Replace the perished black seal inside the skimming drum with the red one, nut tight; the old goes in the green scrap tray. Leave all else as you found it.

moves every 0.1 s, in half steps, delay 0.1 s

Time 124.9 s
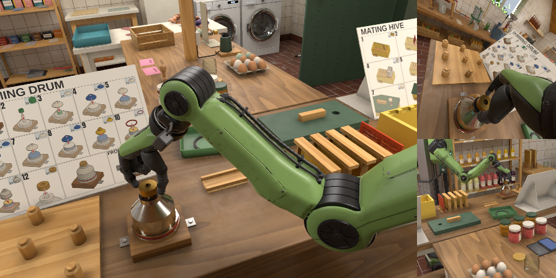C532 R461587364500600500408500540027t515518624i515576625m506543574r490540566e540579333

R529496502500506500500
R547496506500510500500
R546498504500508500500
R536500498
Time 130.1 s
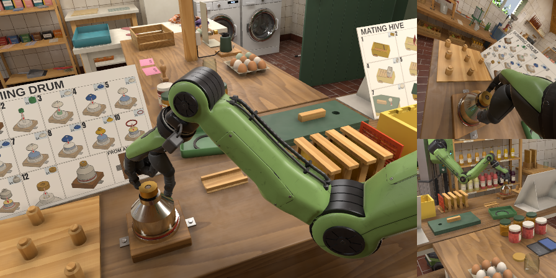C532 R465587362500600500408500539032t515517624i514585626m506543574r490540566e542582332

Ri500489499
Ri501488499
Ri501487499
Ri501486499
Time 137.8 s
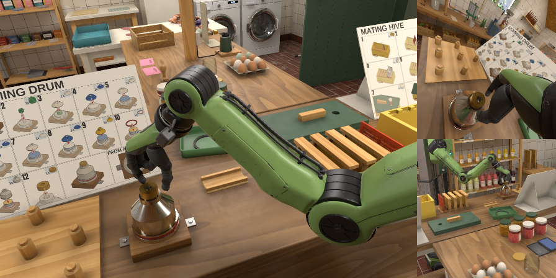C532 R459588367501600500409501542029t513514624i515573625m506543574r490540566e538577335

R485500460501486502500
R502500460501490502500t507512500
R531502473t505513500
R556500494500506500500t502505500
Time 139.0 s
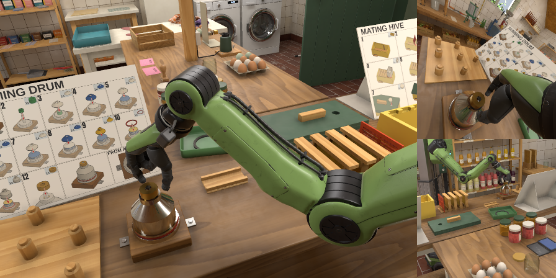C532 R459588367501600500409501542029t513514624i515574625m506543574r490540566e538577335

R485500460501486502500t505507500i500502500
R504498459501488502500t508512500
R530500472500496500500t506513500
R555502492500506500500t502505500
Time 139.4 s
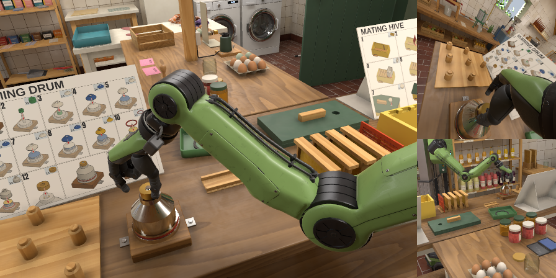C532 R457588360500600500406500533027t516517624i515576625m506543574r490540566e539579330

R550502504t499500500
R524500502500504500500t498498500
Rt498498500
Ri499491500
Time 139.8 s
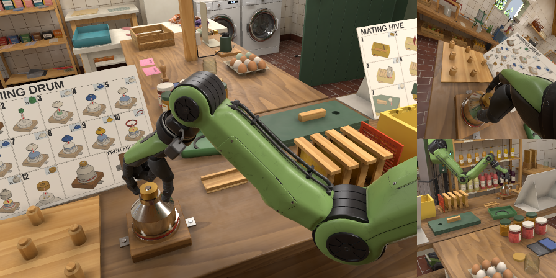C532 R464588359500600500407500536029t516519624i516583625m506543574r490540566e542582330

R507500505499502498500i499490500
R517502518499508498500i499489500
R525502536499514498500i499488499
R519504546499516498500i498485499
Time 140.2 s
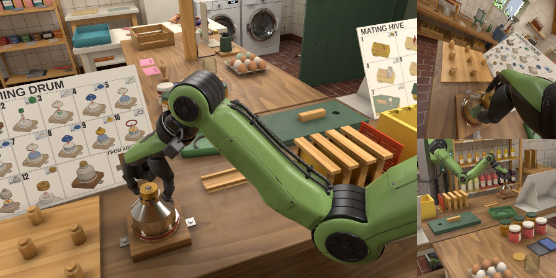C532 R465588361500600500408500539032t515518624i516586626m506543574r490540566e543583332

R505502550499514498500i498480498
R473500529500504500500i501483498
R444498506500494500500i501497499
R442502482500488500500i500506501
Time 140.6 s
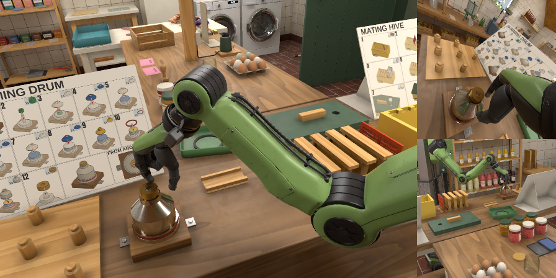C532 R463588368500600500411500545023t515518624i515568624m506543574r490540566e540579336

R460500470500486500500i500508501
R485500460501486502500t505505500
R503500457501488502500t508510500
R530502472500496500500t507512500
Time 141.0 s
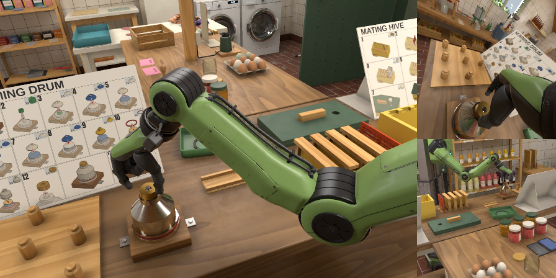C532 R457588361501600500406500535030t514515624i515576625m506543574r490540566e538578332

R555500492500506500500t502505500
R560500517500514500500t499500500
R543500531500516500500t498498500
R517502543501516497500
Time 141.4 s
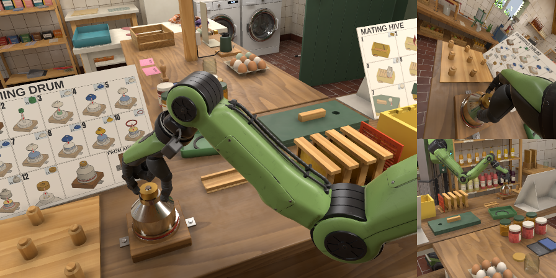C532 R465588361500600500408500539031t516519624i516587625m506543574r490540566e543583332

R500502546499514498500i499485500
R474498531500506500500i500486499
R445498508500494500500i500496500
R440500483500486500500i500502500
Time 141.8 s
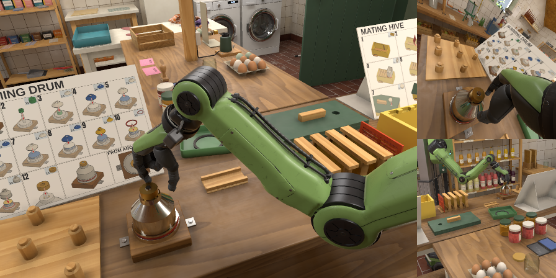C532 R463588369500600500411500545025t515518624i515573625m506543574r490540566e540579336

R459500468500484500500
R486500459501486502500
R504500459501488502500t508510500
R518502483500498500500t508512500
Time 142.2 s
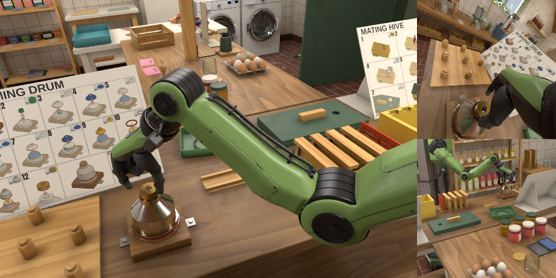C532 R457588362501600500407501536033t512512624i515576625m506543574r490540566e538578332

R528502517500510500500t503506500
R527500528500512500500t499500500
hold
R501500502500502500500t499498500
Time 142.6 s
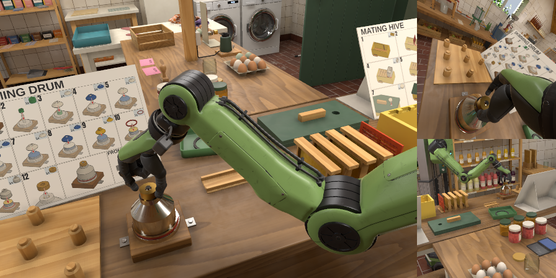C532 R462589364500600500408500539025t516519624i515576625m506543574r490540566e541580333

hold
Rt500502500i500498500
Rt500505500i500496500
R503498501i500496500
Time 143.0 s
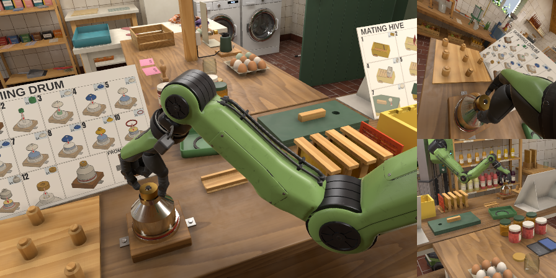C532 R462589364500600500408500540025t515519624i515575625m506543574r490540566e541580333

Rt500504500i500496500
Rt500504500i500496500
Rt500504500i500501500
R500500500t500501500i500498500
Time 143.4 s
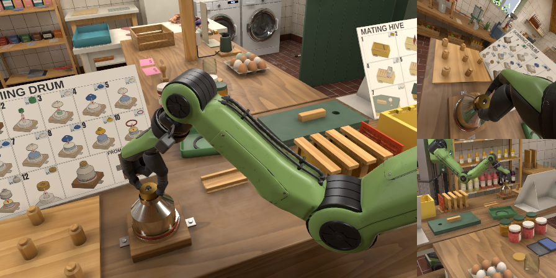C532 R462589364500600500408500540019t515524625i515572625m506543574r490540566e541580333

Rt500505499i501492499m500500499r500500499
Rt500510497i501486497m500500497r500500497
Rt501513497i502485497m500500497
Rt501513497m500500497r500500497
Rt501514497i502486497m500500497r500500497
Rm500500497
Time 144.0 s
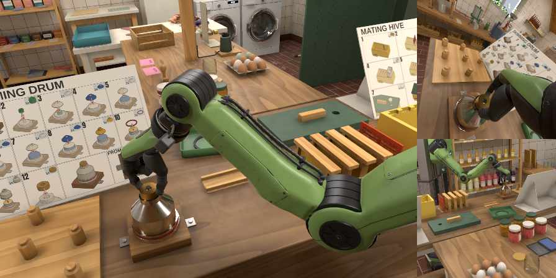C532 R462589364500600500408500540017t515525624i515570625m506543570r490540562e541580333

Rm500500497r500500497
hold
Rm500500497r500501497
hold
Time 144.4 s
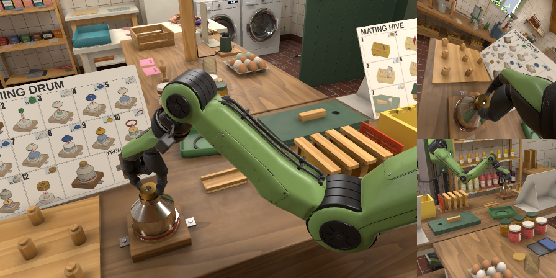C532 R462589364500600500408500540017t515525624i515570625m506543567r490540559e541580333

hold
Rm500501498r500501499
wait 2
Rt501510498i501490498m500500502r500499501
Rt500497500i500503500m500499503r500499502
Rt499495500i501505500m500499503r500499503
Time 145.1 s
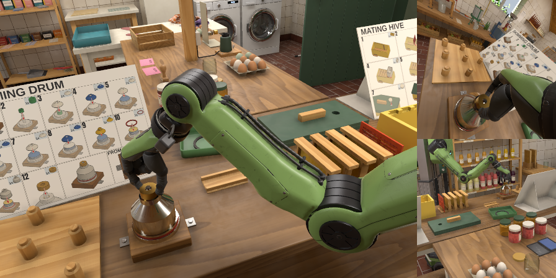C532 R462589364500600500408500540018t515524624i515571625m506544565r490541558e541580333

Rt493497500i507503500m500500503
Rt486502500i514498500r500500502
Rt483507500i517493500m500500502r500500502
Rt487509500i512491500
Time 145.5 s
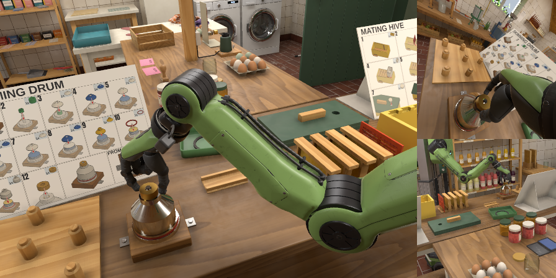C532 R462589364500600500408500540020t504523624i526573626m506544568r490541560e541580333

Rt496510500i503490499m500500501
Rt507513500i495487498m500500501r500500501
Rt512515499i491485496
Rt513509500i492488497m500500501r500500501
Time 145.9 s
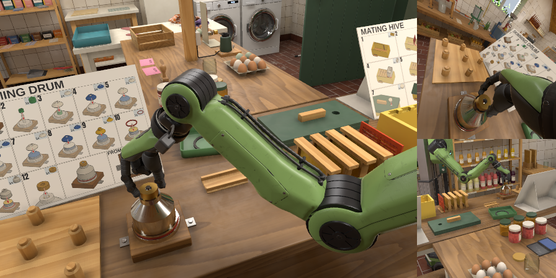C532 R462589364500600500408500540004t498534625i533563625m506543570r490541562e541580333

hold
Rt512508499i493489496m500500501r500500501
hold
Rt512509499i493488496
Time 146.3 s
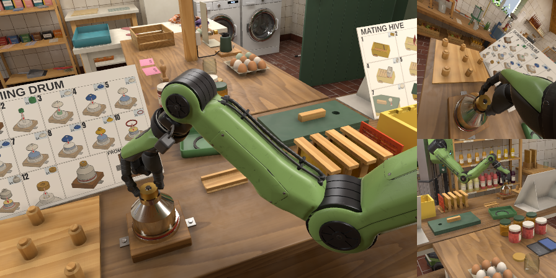C532 R462589364500600500408500540007t500532624i530564626m506543571r490541563e541580333

Ri493489496
Rt513510498
Rt513510498
Ri495488496
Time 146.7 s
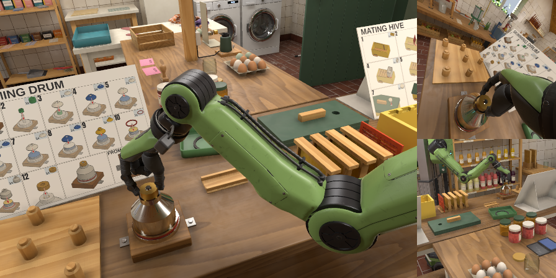C532 R461589364500600500408500540009t501531624i528566626m506543571r490541563e541580333

Rt502498500i499501500
Rt500496500i501504500
Rt499495500i502504500
Rt498498500i503502500
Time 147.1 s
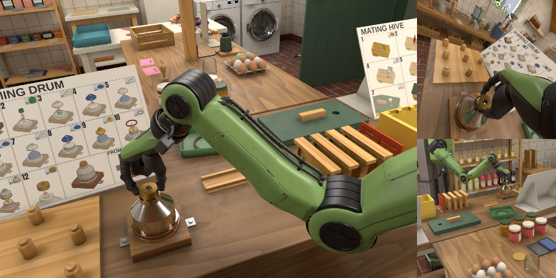C532 R462589364500600500408500540014t502527624i528569626m506543571r490541563e541580333

Rt495501500i504499500
Rt494504500i505496500m500500501
Rt495505500i505495500
Rt499506500i501494499
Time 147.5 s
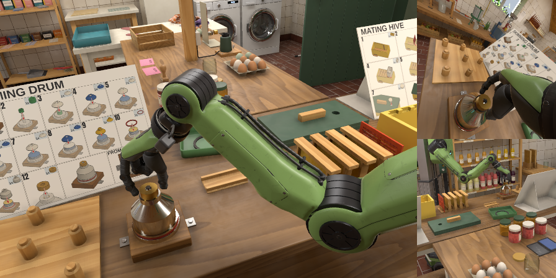C532 R462589364500600500408500540013t495528624i534568626m506543571r490541563e541580333

Rt506509500i496491498
Rt512513500i492487497
Rt512513499i491485496
Rt513508500i492488497
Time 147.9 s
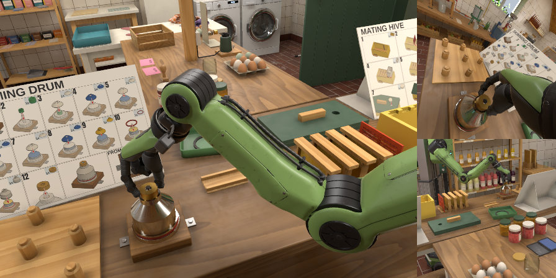C532 R462589364500600500408500540004t498534624i533563625m506543572r490541563e541580333

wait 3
Ri493488496
hold
Rt513509499
Ri494488496
